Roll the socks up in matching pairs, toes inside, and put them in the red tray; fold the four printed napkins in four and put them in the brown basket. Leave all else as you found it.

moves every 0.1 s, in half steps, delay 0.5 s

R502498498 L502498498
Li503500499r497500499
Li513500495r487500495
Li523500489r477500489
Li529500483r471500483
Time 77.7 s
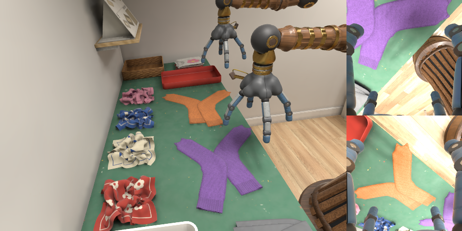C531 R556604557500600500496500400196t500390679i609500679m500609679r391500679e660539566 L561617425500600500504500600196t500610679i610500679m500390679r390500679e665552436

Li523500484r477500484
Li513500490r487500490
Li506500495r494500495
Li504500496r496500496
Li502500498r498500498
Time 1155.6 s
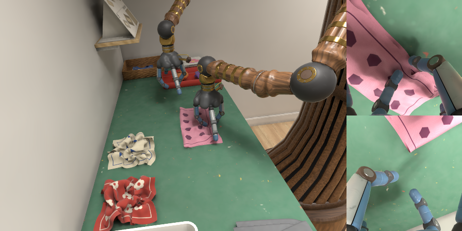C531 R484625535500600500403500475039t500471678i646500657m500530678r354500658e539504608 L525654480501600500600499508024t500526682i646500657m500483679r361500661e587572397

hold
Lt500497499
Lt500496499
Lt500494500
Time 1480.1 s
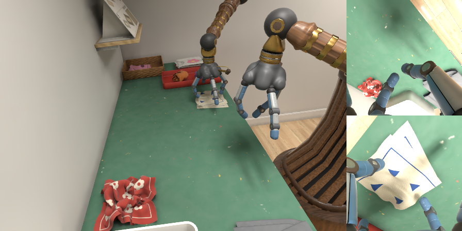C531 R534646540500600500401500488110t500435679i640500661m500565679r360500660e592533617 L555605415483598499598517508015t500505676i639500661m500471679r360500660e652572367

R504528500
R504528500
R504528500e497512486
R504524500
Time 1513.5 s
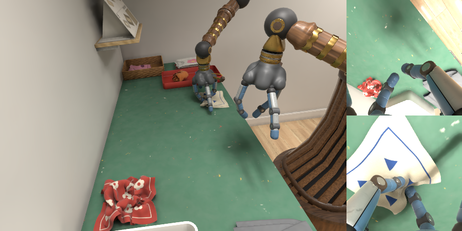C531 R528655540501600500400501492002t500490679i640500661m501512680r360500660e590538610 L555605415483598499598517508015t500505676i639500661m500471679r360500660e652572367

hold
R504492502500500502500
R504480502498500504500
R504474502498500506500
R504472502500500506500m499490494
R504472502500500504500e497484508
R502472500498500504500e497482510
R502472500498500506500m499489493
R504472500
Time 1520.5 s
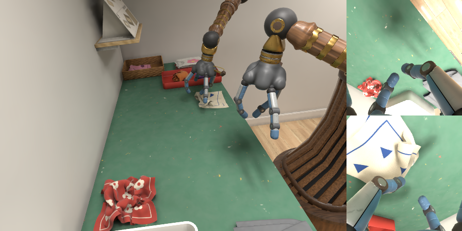C531 R520640540476597498403475492050t500490679i640500661m500559679r360500660e593531620 L555605415483598499598517508015t500505676i639500661m500471679r360500660e652572367

Rt500490499m500493502
Rt500490499m500493502
Rt500490498m500493502
Rt500490498m500493502
Rt500487500m500493502
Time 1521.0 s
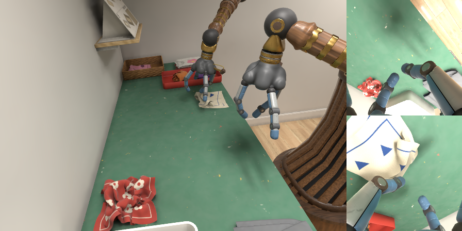C531 R520639540476597498403476492050t500485679i640500661m500555679r360500660e593531620 L555605415483598499598517508015t500505676i639500661m500471679r360500660e652572367

Rt500483501m500493501
Rt500481502m500493501
Rt500484501m500493501
Rm500493501
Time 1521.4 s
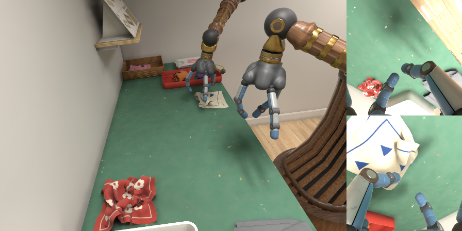C531 R520639540476597498403476492055t500472677i640500661m500547682r360500660e593531620 L555605415483598499598517508015t500505676i639500661m500471679r360500660e652572367

Rm500493500
R502498500500498500500m500492500
R504498504502486498500m500492499
R509496509504472494500m500491499
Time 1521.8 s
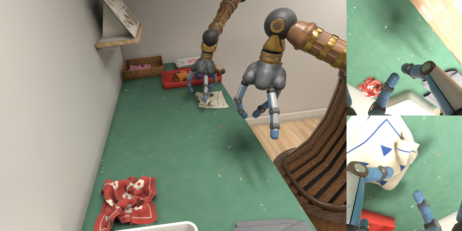C531 R520639540476597498403476492068t500452678i640500661m500539684r360500660e593531620 L555605415483598499598517508015t500505676i639500661m500471679r360500660e652572367

R511496511504466494500m500489498
R511496511504466494500m500489497e490476501
R511496509503466492500m500488496e488474499
R511494509503466492500m500489496e488476497
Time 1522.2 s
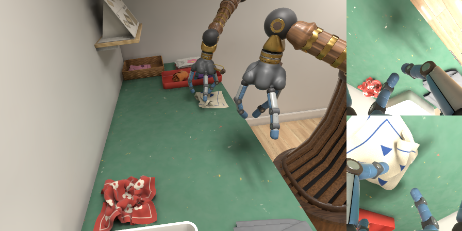C531 R520639540476597498403476490066t500445679i640500661m500531685r360500660e593530621 L555605415483598499598517508015t500505676i639500661m500471679r360500660e652572367

R511496509503468492500e490480497
R509494511504468494500e490482495
R511496509503466492500e492486495
R511496509503466492500e489486493
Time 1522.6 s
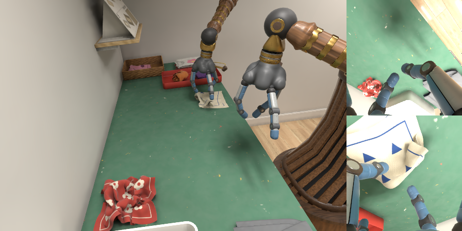C531 R522639542482598495408481465054t500445679i640500661m500519682r360500660e591525622 L555605416483598499598517508015t500505676i639500661m500471679r360500660e652572367

R511496509504468494500e489486493
R511496509504468494500e489488491
R515500509506466494500
R515502509506466496500
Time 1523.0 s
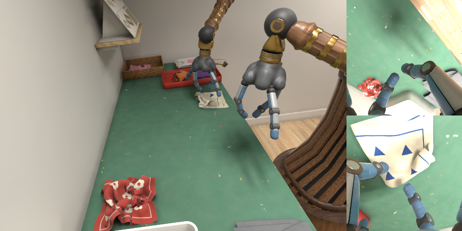C531 R525638544489599494419487442045t500445679i640500661m500510679r360500660e590520622 L555605415483598499598517508015t500505676i639500661m500471679r360500660e652572367

R514504507506468498500
R516504507506468500500
R516504507508466497500e489486489
R517504509508466497500e485488483
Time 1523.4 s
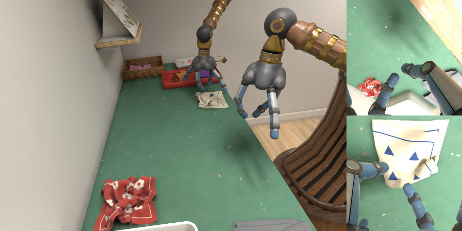C531 R527638546495600495436493423045t500445679i640500661m500510679r360500660e588517621 L555605415483598499598517508015t500505676i639500661m500471679r360500660e652572367

R516504507506468498500e487492485
R516506507506468498500
R514504507506466498500
R517504509506466498500
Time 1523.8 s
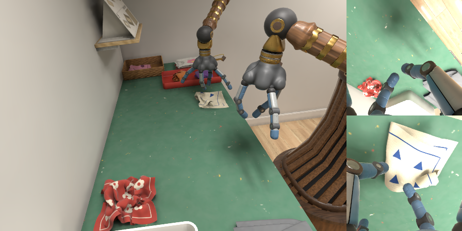C531 R530639548498600499458498409045t500445679i640500661m500509679r360500660e586515620 L555605415483598499598517508015t500505676i639500661m500471679r360500660e652572367

R517504509508468499500
R514504507506470500500
R510502503504482500500
R506500502502494500500
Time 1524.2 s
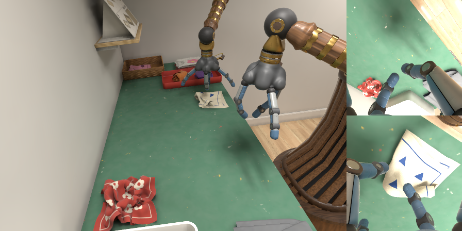C531 R533640550499600503483503401045t500445679i640500661m500509679r360500660e585513619 L555605415483598499598517508015t500505676i639500661m500471679r360500660e652572367

R502498500
hold
hold
hold
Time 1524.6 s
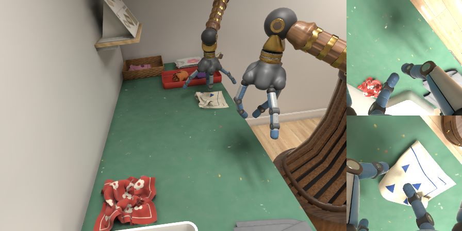C531 R536641551499600507507507401045t500445679i640500661m500509679r360500660e584511618 L555605415483598499598517508015t500505676i639500661m500471679r360500660e652572367

Rt500472501i496500502m500507501r505500504
Rt500473501i486500510r513500509
Rt500473499i484500510m500508501r516500510
Rt500473496i484500509m500517507r516500509
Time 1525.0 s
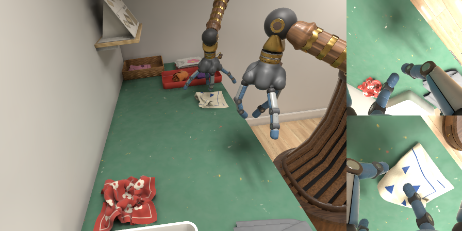C531 R536641551499600508508508401045t500445679i640500661m500509679r360500660e584511618 L555605415483598499598517508015t500505676i639500661m500471679r360500660e652572367

Rt500473494i483500508m500517507r517500508
Rt500473492i483500507m500518506r517500507
Rt500478492i483500507m500518504r517500507
Rt500484494i482500506m500518504r518500506
Rt500489496i482500505m500519503r518500505
